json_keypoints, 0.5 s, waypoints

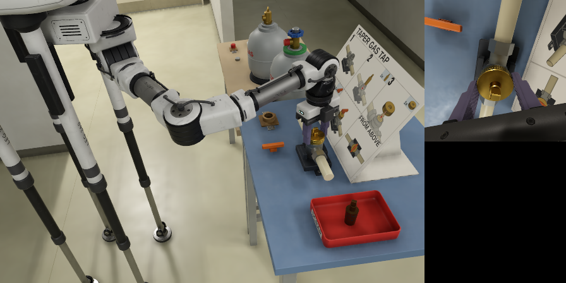R 809 -104 91, 1 0 -100, 80 60 1, 51. Base. Camera 683 -939 784, -16 75 -64, 99 12 -10
{"arm": {"points": [807.7, -103.3, 210.9, 780.6, -125.2, 90.6, 837.5, -82.3, 91.1]}, "base": [0.0, 0.0, 0.000]}

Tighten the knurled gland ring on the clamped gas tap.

{"arm": {"points": [807.2, -103.3, 211.6, 774.2, -127.5, 91.2, 843.2, -79.4, 92.0]}}
